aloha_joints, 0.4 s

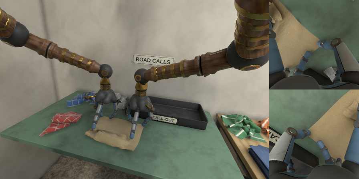R joints 31 67 -113 93 63 -70 -19, 611 -71 19, 0 0 -100, -1 100 0, 38, tips 0 -29 179, 146 0 158, 0 29 179, -146 0 158. L joints 39 68 -115 95 64 -69 -24, 616 140 19, 0 0 -100, -1 100 0, 37, tips 0 28 179, 146 0 158, 0 -29 179, -146 0 157. Torso joints 479. Base. Camera -42 -196 485, 90 22 -36, 26 -96 6
[0.680, 1.182, -2.010, 1.651, 1.110, -1.201, -0.416, 0.19, 0.000, 0.028, 0.179, 0.146, 0.000, 0.158, 0.000, -0.029, 0.179, -0.146, 0.000, 0.157, 0.548, 1.165, -1.981, 1.619, 1.106, -1.214, -0.334, 0.19, 0.000, -0.029, 0.179, 0.146, 0.000, 0.158, 0.000, 0.029, 0.179, -0.146, 0.000, 0.158, 0.479, 0.000, 0.000, 0.000]

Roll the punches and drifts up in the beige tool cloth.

[0.678, 1.179, -2.012, 1.645, 1.107, -1.197, -0.418, 0.19, 0.000, 0.028, 0.179, 0.146, 0.000, 0.158, 0.000, -0.028, 0.179, -0.146, 0.000, 0.157, 0.546, 1.161, -1.980, 1.610, 1.111, -1.212, -0.340, 0.19, 0.000, -0.028, 0.179, 0.146, 0.000, 0.157, 0.000, 0.028, 0.179, -0.146, 0.000, 0.158, 0.479, 0.000, 0.000, 0.000]
